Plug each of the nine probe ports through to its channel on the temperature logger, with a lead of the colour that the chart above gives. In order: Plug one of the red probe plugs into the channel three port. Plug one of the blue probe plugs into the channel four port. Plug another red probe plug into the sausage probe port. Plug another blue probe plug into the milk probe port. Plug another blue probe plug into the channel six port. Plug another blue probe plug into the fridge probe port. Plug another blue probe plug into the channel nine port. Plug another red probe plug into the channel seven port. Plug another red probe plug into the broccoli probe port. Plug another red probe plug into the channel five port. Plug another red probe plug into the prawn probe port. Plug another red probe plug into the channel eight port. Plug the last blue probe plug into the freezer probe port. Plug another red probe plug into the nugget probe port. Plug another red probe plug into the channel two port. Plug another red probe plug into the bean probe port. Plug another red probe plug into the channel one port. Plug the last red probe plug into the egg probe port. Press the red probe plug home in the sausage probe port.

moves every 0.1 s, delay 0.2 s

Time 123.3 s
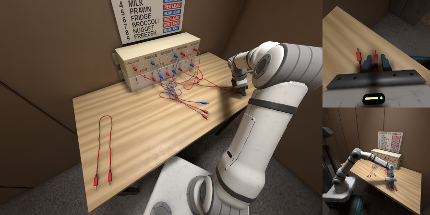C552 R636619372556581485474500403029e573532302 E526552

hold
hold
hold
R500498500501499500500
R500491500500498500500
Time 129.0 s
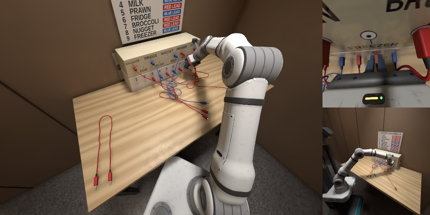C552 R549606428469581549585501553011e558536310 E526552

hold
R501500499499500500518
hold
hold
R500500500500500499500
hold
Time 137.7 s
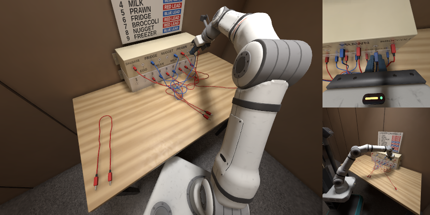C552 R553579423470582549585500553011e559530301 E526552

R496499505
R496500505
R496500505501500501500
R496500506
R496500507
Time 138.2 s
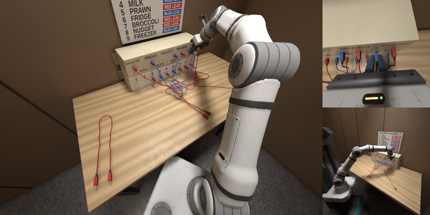C552 R551579425469582548584500554011e559532304 E526552

R496500507
R495500508
R494501509502501501500
hold
hold
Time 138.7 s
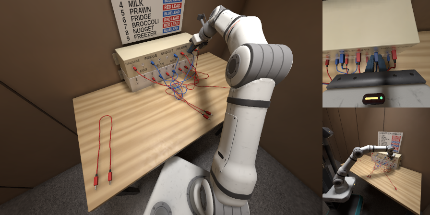C552 R550579427469582547584501554011e558534307 E526552

R498500503501500500500
R499500501500500500500
R500500500
hold
hold
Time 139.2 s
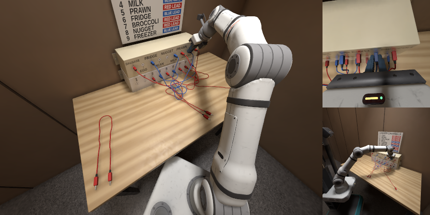C552 R550579427469582548585501553011e558533306 E526552

R500500500500500500518
hold
hold
hold
hold
hold
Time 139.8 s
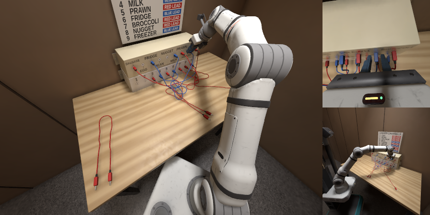C552 R550579427469582548585501553029e558533306 E526552

R503497496
R507494491500502500500
R515490481500506500500
R523486470500510500500
R534486463500517500500
R543490463500526500500
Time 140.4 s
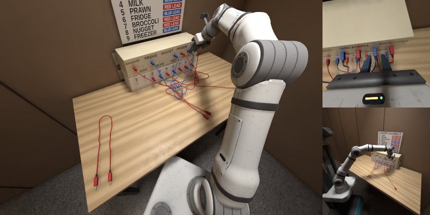C552 R554576422472582549587501549029e559530302 E526552

R546498469499533500500
R545505476499536500500
R542511483499536499500
R541514487499537499500
R540515489500537499500
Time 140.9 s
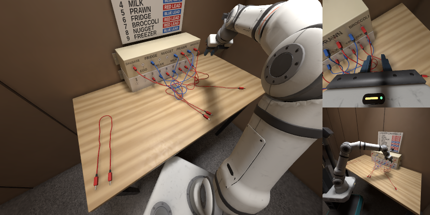C552 R575574406499582557600501500029e559519282 E526552

R540515489500537500500
R539515488500537500500
R540516487499537500500
R539516486499537499500
R540516486499538499500
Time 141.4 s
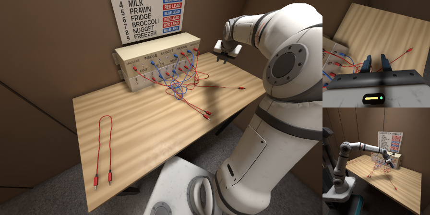C552 R595582400533582547580502441029e559519281 E526552

R539516485499538499500
R539516485500537500500
R539516485500537500500
R538517484499537500500
R538519484499536500500
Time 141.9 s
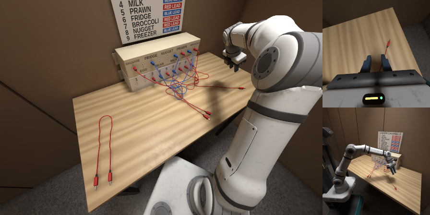C552 R615590392554582517528501404029e563524292 E526552

R537521483499536499500
R534523485500533499500
R528528488499528500500
R520527491500519500500
R511523495500510500500
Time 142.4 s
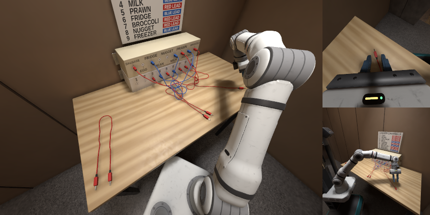C552 R634600384554582482467501406029e572536306 E526552

R503513498500504500500
R500506499
hold
hold
hold
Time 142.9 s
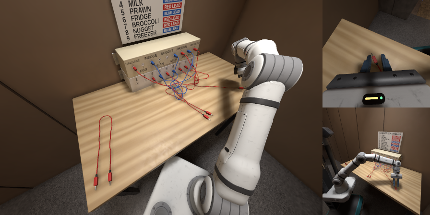C552 R638609382550582474454500411029e577542312 E526552

R499501502500493499500
R499504503500485499500
R497510504500476499500
R497516505500473499500
R497518504500479499500
R498517502500489500500
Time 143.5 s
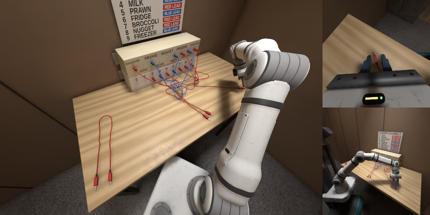C552 R637611384555582484471500404029e575538308 E526552

R499513501500496500500
R500509500
hold
R500501500500500500471
hold
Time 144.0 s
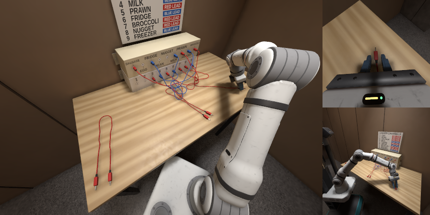C552 R636618385558581495492500400029e574536306 E526552

hold
hold
hold
hold
R500498500
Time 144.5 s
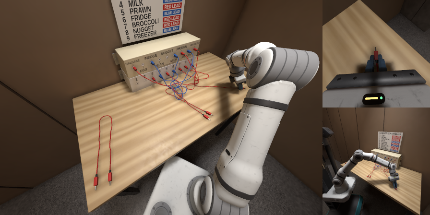C552 R636619385558581495492500400011e574536306 E526552

R500492500500498500500
R498482500500496500500
R493468500500492500500
R486457501500487500500
R476450501500481500500
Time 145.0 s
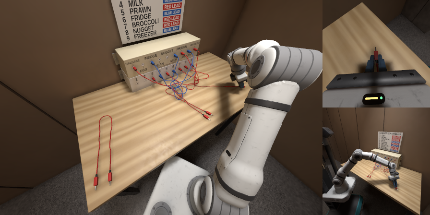C552 R636614385558581497495500400011e573534304 E526552

R467450502500476501500
R458455502500471501500
R452460502500468500500
R447467501500467500500
R443473501500466501500
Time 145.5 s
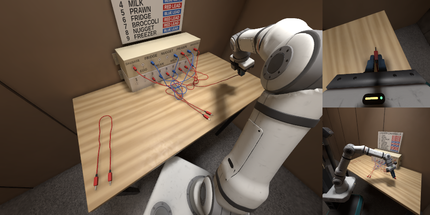C552 R620590386554582520535500406011e565523289 E526552

R440480501500465501500
R439484501500464501500
R438489501500464500500
R437493500500464501500
R435496499500464501500
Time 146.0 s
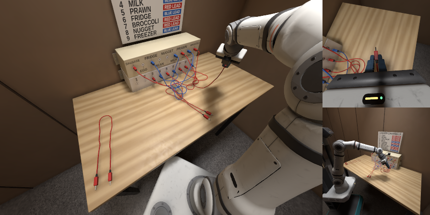C552 R591579386533582547583499444011e557515269 E526552

R435497498500463501500
R434499498500463501500
R433499498499464501500
R432500501499466501500
R433500506500468501500
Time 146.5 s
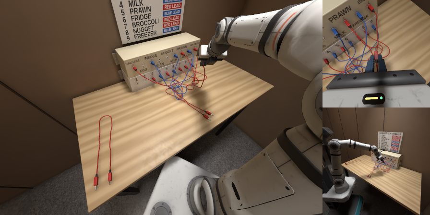C552 R558577386499582558600499504011e554512260 E526552

R438503514500473501500
R444504521500478501500
R456506526499486501500
R468505527500492501500
R479504522
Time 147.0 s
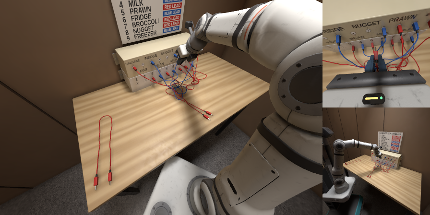C552 R527577391473582550587499549011e551514268 E526552

R488503515500499500500
R495501507
R499501503
hold
R500500500
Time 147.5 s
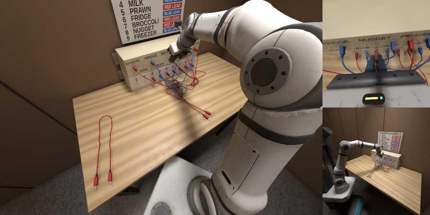C552 R519579399470582549585500553011e548518279 E526552

hold
R499499501
R498499503
R498498504501500501500
R498498504
R498498504
R497500505
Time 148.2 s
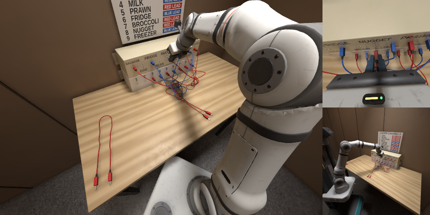C552 R518579401470582549585500553011e548518280 E526552

R497500506
R497500505
R497500506
R496500507501500501500
R496501508
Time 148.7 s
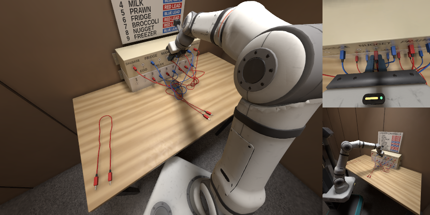C552 R517578403469582549585500553011e547519282 E526552

R496501507
R495501509
R494501510
R495501508
hold
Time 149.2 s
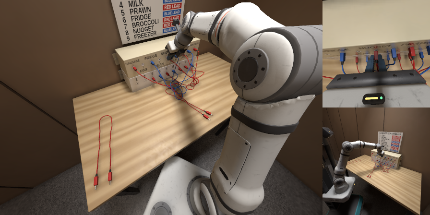C552 R516578405469582549585500553011e547520285 E526552

hold
R498501503
R500500499
R501500498501500500500
hold
hold
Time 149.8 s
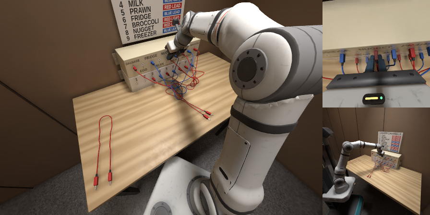C552 R516578405469581549585500553011e547520284 E526552

R500500499499500500518
R501499499
R504496493499502500500
R510492485500504499500
R519487471499510499500
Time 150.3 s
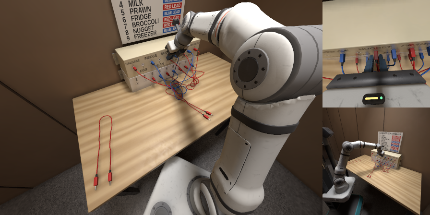C552 R516578405469581549585500553019e547520284 E526552

R527485461497517498500
R531488455494525498500
R531495456492532498500
R527504462491536498500
R523508468491537499500
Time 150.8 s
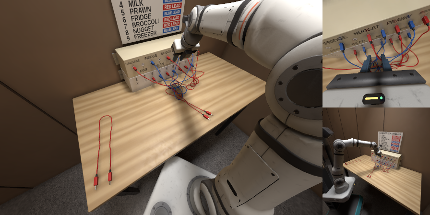C552 R528573388485584551596501527029e549514268 E526552

R520512472492537500500
R519513474492538500500
R517513475494538501500
R516514475495538502500
R516515474496538502500
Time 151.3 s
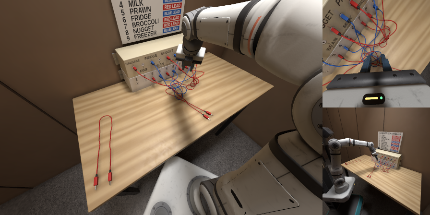C552 R539577372516591539593500463029e549512259 E526552

R516514474497538501500
R516514474498538500500
R516514473499538500500
R515514473500538499500
R515514473500537498500
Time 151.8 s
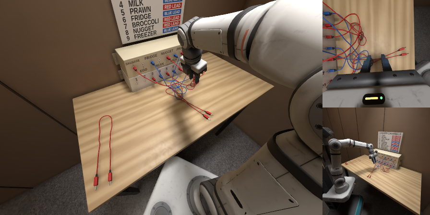C552 R547584359533593518550500413029e549512259 E526552

R515513473500537496500
R516514472500538495500
R515514472499538494500
R515515471498537494500
R514517471497536493500
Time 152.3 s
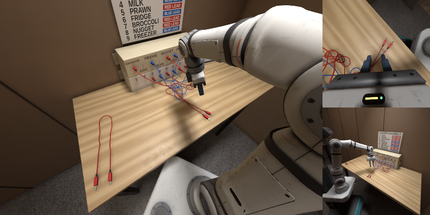C552 R555592345542590494486500401029e549513260 E526552

R514519471496536492500
R512523474495532493500
R509525479495526494500
R506523486496516496500
R502519494498508498500
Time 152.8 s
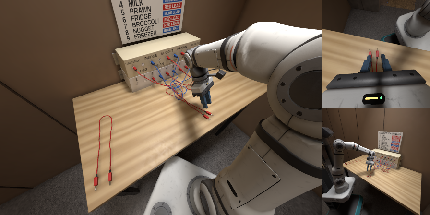C552 R562602331540584463432500427029e549514267 E526552

R501511498
hold
R500500500500500500500
hold
hold
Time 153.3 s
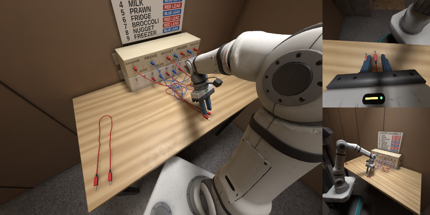C552 R563608328537582456424500435029e549515272 E526552

R500503499
R501508497500499500500
R501515497
R500519497
R500519499
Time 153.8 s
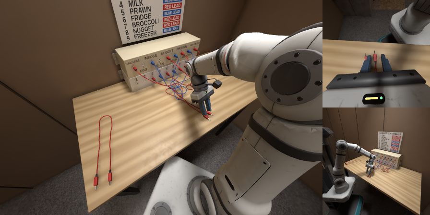C552 R563610328538582457425500434029e549515273 E526552

R500515499
R500510500
R500506500
R500503500
R500501500500500500471
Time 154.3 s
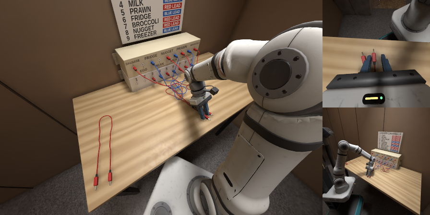C552 R563618327538582457425500434029e549517276 E526552

R500500500
hold
hold
hold
hold
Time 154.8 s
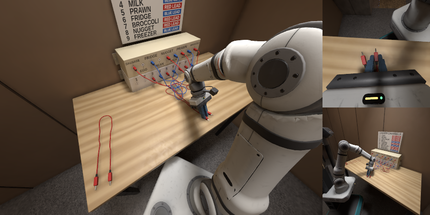C552 R563619327538582456425500434011e549517277 E526552

R500498500500499500500
R500491500500497500500
R499482501500495500500
R497467503500488500500
R493455506500481500500
R488449508500473500500
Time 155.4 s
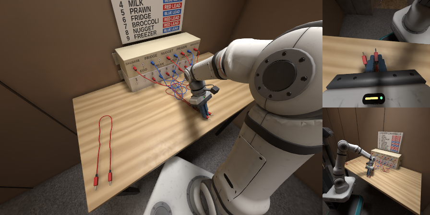C552 R563615327539582458427500431011e549516274 E526552

R483451511500467500500
R480458514500464500500
R478465515500464500500
R477473515500464500500
R475477515500464500500
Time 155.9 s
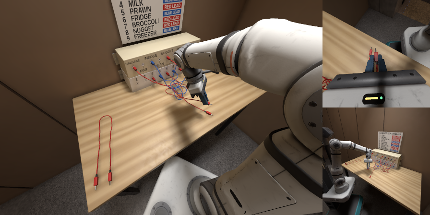C552 R556592332554582482468500405011e548512259 E526552

R474481516500464500500
R473485516500464501500
R473489516500464501500
R472491515501464501500
R471494515501464500500
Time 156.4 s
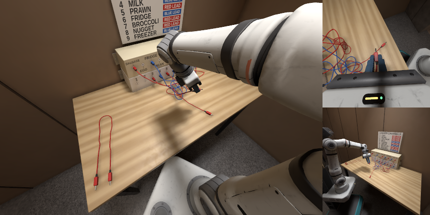C552 R543581340555582517531499405011e550511248 E526552

R470496514500464500500
R470497515500463501500
R469498514500463501500
R468499513500464501500
R467500513500464501500
